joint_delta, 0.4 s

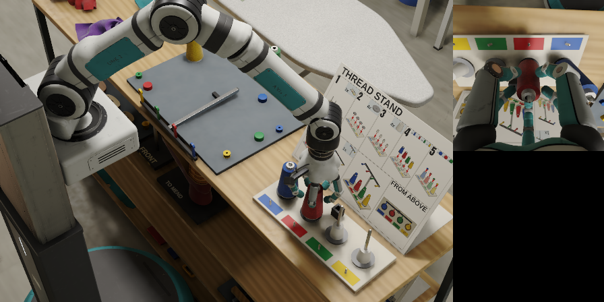R joints 46 43 92 0 46 -84, 467 -418 944, 0 0 -100, 79 62 0, 51, tips 0 -33 146, 32 -11 146, 20 27 146, -20 28 147, -32 -10 146. Torso joints 751. Base. Camera -344 -1133 2259, 41 54 -74, 80 -60 0

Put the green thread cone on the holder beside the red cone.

R496480503500517504502t500498500i501500500m501501500r499500500l499499500 B500500500
